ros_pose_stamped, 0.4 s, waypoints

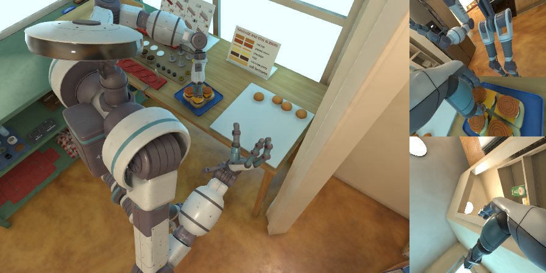R 325 -288 1249, 48 34 81, -7 -91 42, 119, tips 21 -14 152, 30 130 154, 6 130 154. L 492 220 944, 2 -2 -100, 64 77 0, 46, tips 22 -24 153, 34 -90 155, 9 -90 154. Base. Camera -79 -601 1998, 32 45 -83, 77 -64 -5
right_pose: {position: {x: 0.3253, y: -0.2876, z: 1.2494}, orientation: {x: 0.234, y: 0.200, z: 0.948, w: 0.085}}
right_gripper: {position: 0.1190}
right_thumb: {thumb_x: 0.0214, thumb_y: -0.0136, thumb_z: 0.1519}
right_index: {index_x: 0.0299, index_y: 0.1297, index_z: 0.1536}
right_middle: {middle_x: 0.0058, middle_y: 0.1303, middle_z: 0.1545}
left_pose: {position: {x: 0.4917, y: 0.2196, z: 0.9445}, orientation: {x: 0.339, y: 0.941, z: -0.005, w: 0.010}}
left_gripper: {position: 0.0462}
left_thumb: {thumb_x: 0.0216, thumb_y: -0.0235, thumb_z: 0.1531}
left_index: {index_x: 0.0340, index_y: -0.0904, index_z: 0.1549}
left_middle: {middle_x: 0.0091, middle_y: -0.0898, middle_z: 0.1542}
base: {forward: 0.0000, left: 0.0000, turn_left: 0.000}

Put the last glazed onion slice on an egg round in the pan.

right_pose: {position: {x: 0.3247, y: -0.2876, z: 1.2488}, orientation: {x: 0.229, y: 0.199, z: 0.949, w: 0.086}}
right_thumb: {thumb_x: 0.0212, thumb_y: -0.0135, thumb_z: 0.1519}
right_index: {index_x: 0.0300, index_y: 0.1295, index_z: 0.1536}
right_middle: {middle_x: 0.0057, middle_y: 0.1302, middle_z: 0.1545}
left_pose: {position: {x: 0.4805, y: 0.2234, z: 0.9405}, orientation: {x: 0.365, y: 0.931, z: -0.004, w: 0.002}}
left_gripper: {position: 0.0317}
left_thumb: {thumb_x: 0.0210, thumb_y: -0.0258, thumb_z: 0.1536}
left_index: {index_x: 0.0338, index_y: -0.0890, index_z: 0.1543}
left_middle: {middle_x: 0.0091, middle_y: -0.0884, middle_z: 0.1539}
base: {forward: -0.0005, left: 0.0000, turn_left: 0.000}
